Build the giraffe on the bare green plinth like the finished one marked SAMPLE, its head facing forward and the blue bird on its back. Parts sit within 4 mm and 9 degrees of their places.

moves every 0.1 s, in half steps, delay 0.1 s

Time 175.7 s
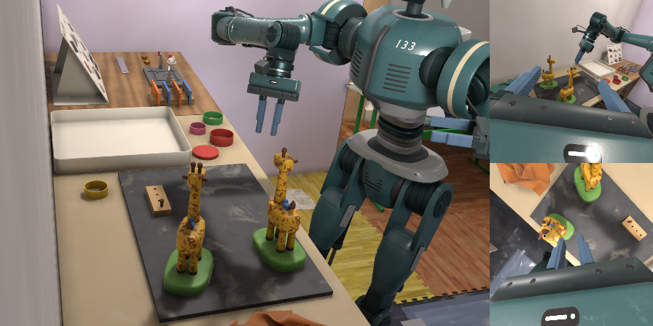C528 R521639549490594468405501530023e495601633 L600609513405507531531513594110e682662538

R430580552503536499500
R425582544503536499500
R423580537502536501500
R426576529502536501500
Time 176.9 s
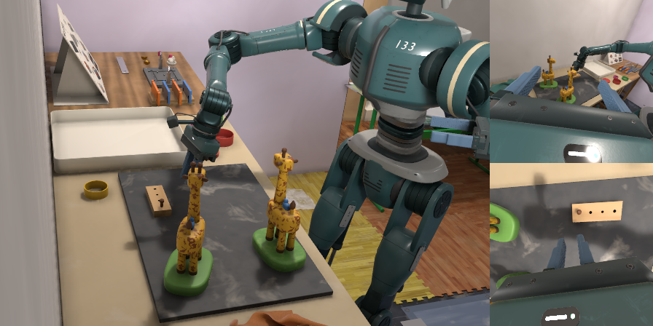C528 R478683566474596486452500588023e495620648 L600609513405507531531513594110e682662537

R461536502500518500500
R479516498499510502500
hold
R500500500
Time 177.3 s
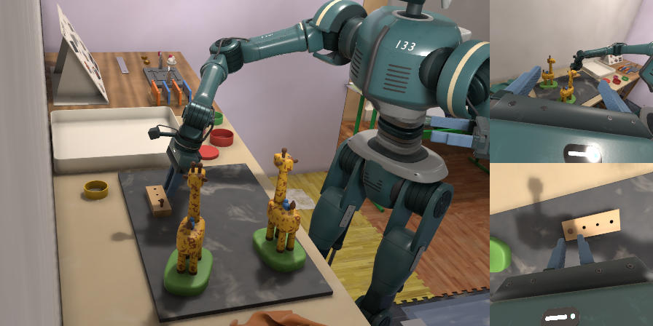C528 R467692566473596491467500594023e496624644 L600609513405507531531513594110e682662537

hold
hold
R494508498
R488518497
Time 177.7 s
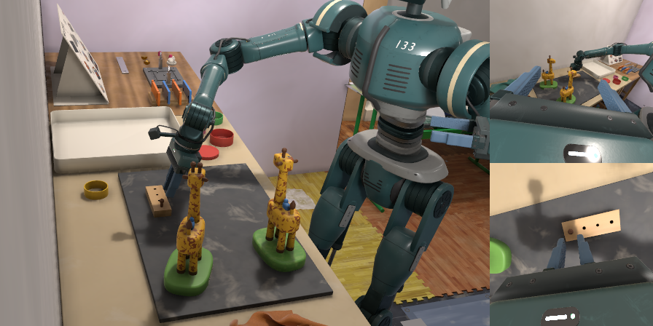C528 R467693566472596490468500595023e496624644 L600609513405507531531513594110e682662537

R487528495
R487532495
R491530496
R492526499
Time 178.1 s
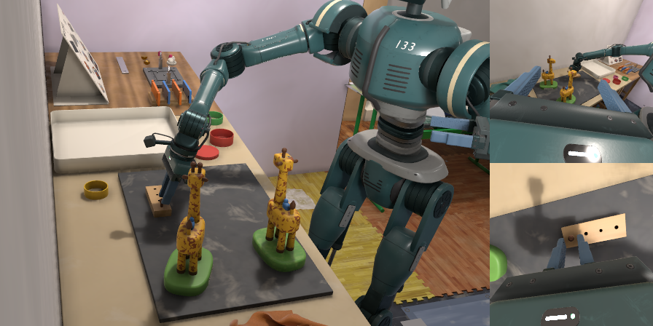C528 R464698565472596491468500595023e497626641 L600609513405507531531513594110e682662537

R496514500
hold
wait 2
R500500500500500500477
hold
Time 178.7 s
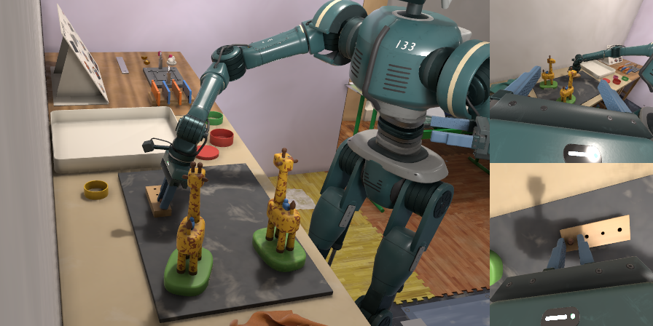C528 R463701565472596490468500595023e498627640 L600609513405507531531513594110e682662537

hold
hold
hold
hold
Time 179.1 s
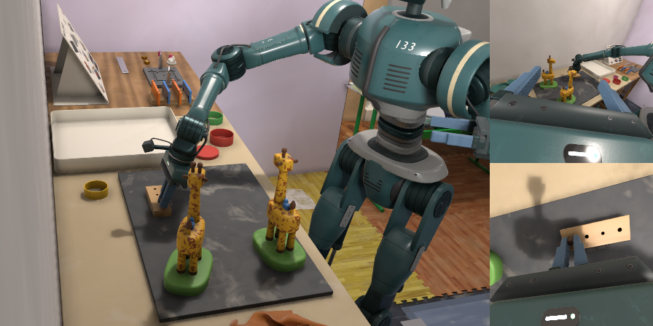C528 R463701565472596490468500595010e498627640 L600609513405507531531513594110e682662537

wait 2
R500476500
R504450500
R520428499500498500500
R540424501
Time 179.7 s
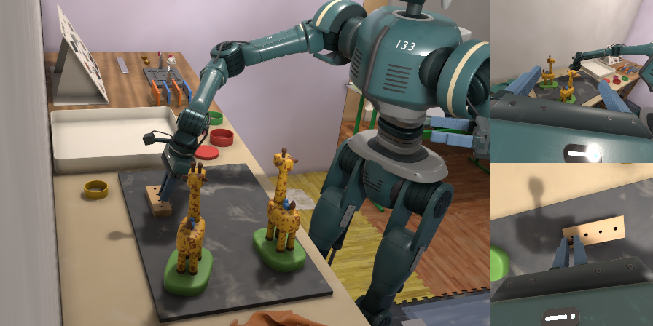C528 R464694565472595490468500595010e497625641 L600609513405507531531513594110e682662537

R562424501501498498500
R578432503501496498500
R589436503
R592438501500496500500e493472506
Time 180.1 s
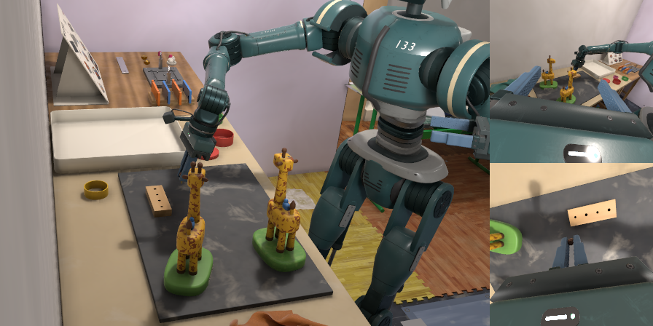C528 R478679566472595490465500594010e495619646 L600609513405507531531513594110e682662537

R591438499501496498500
R588440496501496498500
R589438487501496498500
R586438482501496498500
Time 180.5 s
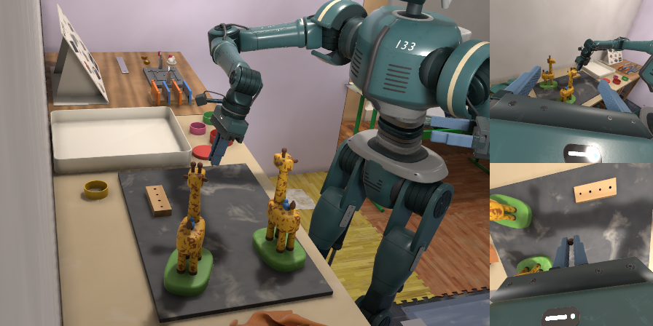C528 R496666566473595489462500593010e493614646 L600609513405507531531513594110e682662537

R586436473501496498500
R581440467500496500500
R578438460500496500500
R575438456500496500500e518456427
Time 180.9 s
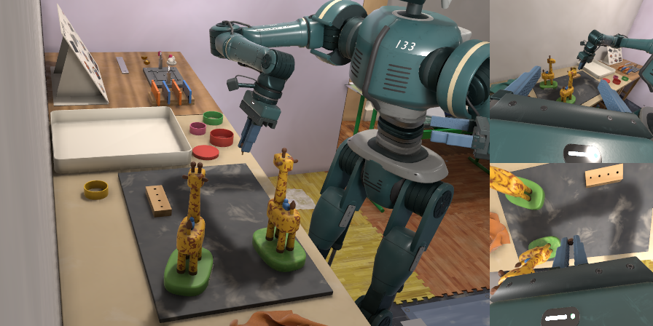C528 R513653560473596488460500591010e494610636 L600609513405507531531513594110e682662537

R573438449501496498500e523434425 Le498500499
R572438447500496500500e532420424
R569442445500496500500e536436430
R565450448498494499500e539444438
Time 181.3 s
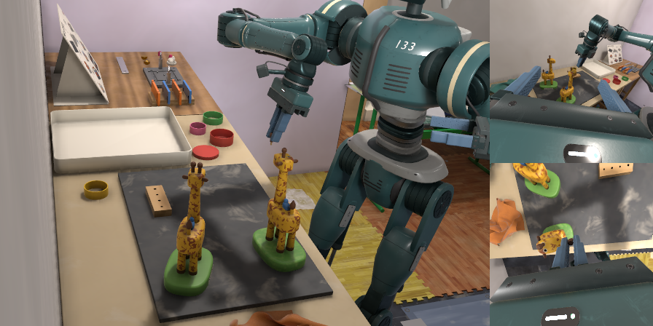C528 R529640550473595488457500590010e499598620 L600609513405507531531513594110e682662537

R556470455e536452452
R544492465e530470462
R526514478500498500500
R513526488
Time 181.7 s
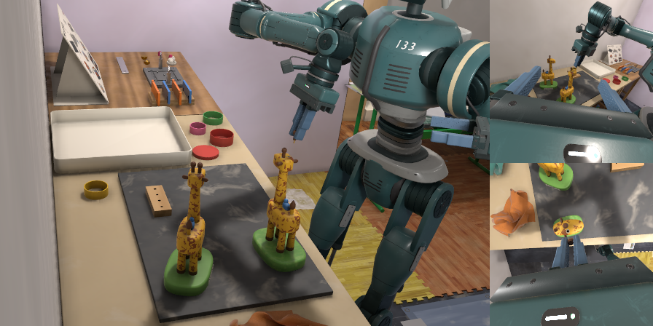C528 R539635542474596487455500589010e507588609 L600609513405507531531513594110e682662537

R503520497
hold
R500500500
hold
R498500499
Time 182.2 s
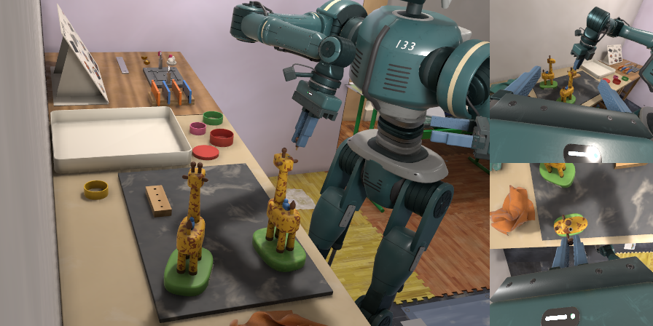C528 R540638541474596486454500589010e508590607 L600609513405507531531513594110e682662538

R489502496
R480506492
R480510492499500502500
R485510494
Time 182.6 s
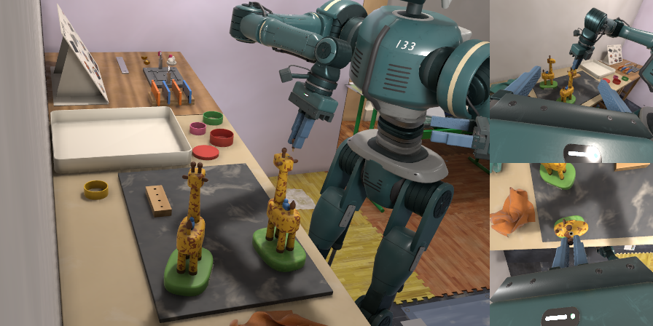C528 R538639540474596487454500589010e508590608 L600609513405507531531513594110e682662538

R493510497
R496510499
R500510500
R500512500
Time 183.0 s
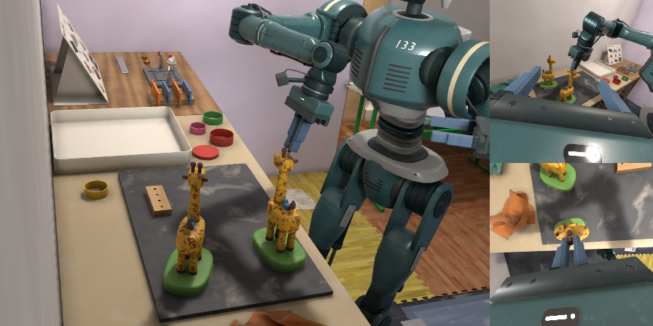C528 R536641539473595486454500589010e507591608 L600609513405507531531513594110e682662538

R500516500
R500518500
hold
R500506500
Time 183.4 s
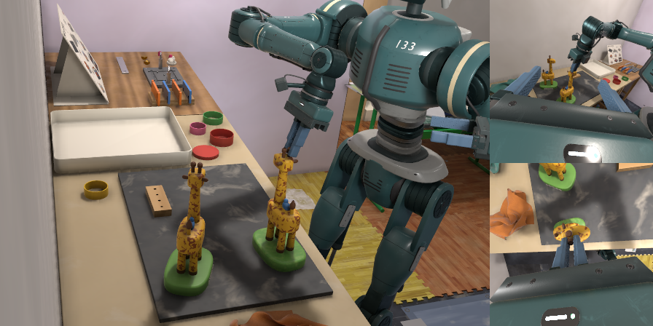C528 R537644539473595486454500589010e507593608 L600609513405507531531513594110e682662538

hold
hold
R500506500501500498510
R500506500501500498509
hold
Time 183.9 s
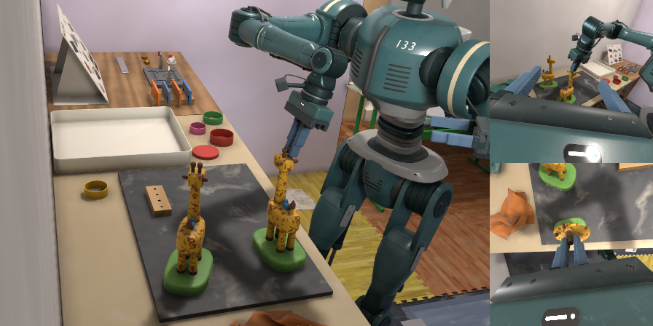C528 R537644539473595486454500589015e507593608 L600609513405507531531513594110e682662538

hold
R500488500
R500472500
R501454503
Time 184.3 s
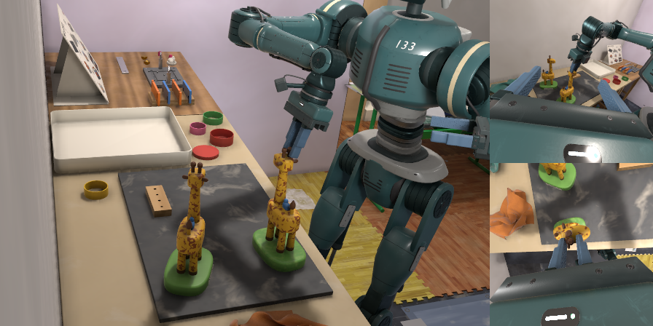C528 R537644539474595486454500589019e507593608 L600609513405507531531513594110e682662538

R502440507
R504440517
R508448529
R508462535
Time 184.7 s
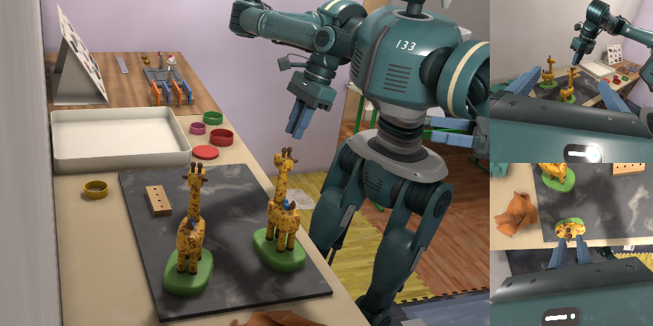C528 R537632541474595486454500589019e507587609 L600609513405507531531513594110e682662538

R507474533e492478520
R506488524e496478516
hold
hold
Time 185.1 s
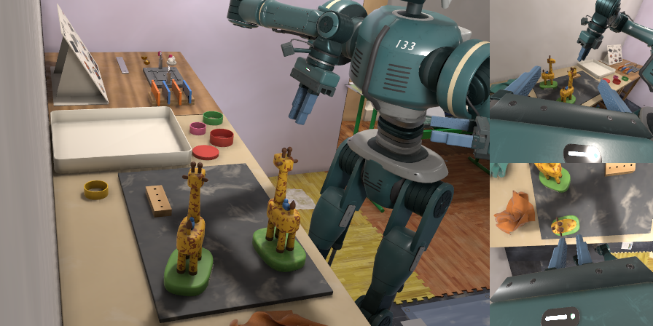C528 R538627547473595486454500589019e506583613 L600609513405507531531513594110e682662538

hold
hold
hold
R500498500
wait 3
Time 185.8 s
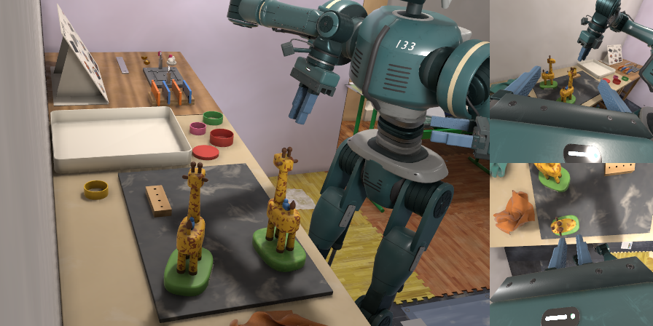C528 R538627547474595486454500589019e506582613 L600609513405507531531513594110e682662538

hold
hold
hold
hold
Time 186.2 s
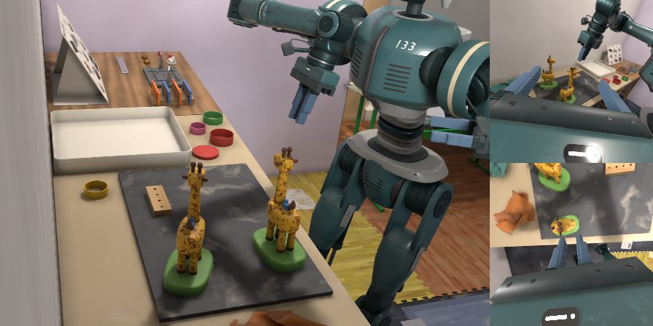C528 R538627547473595486454500589019e506582613 L600609513405507531531513594110e682662538

hold
hold
hold
hold
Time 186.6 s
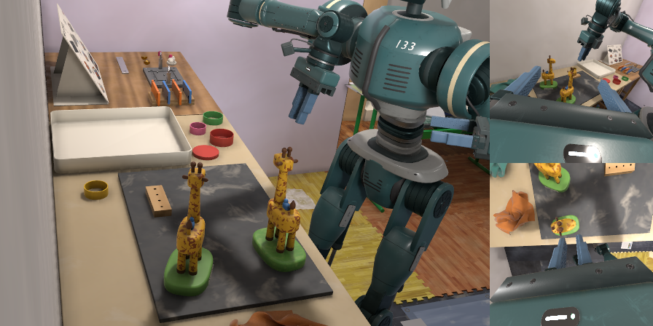C528 R538627547473595486454500589019e506582613 L600609513405507531531513594110e682662538

done
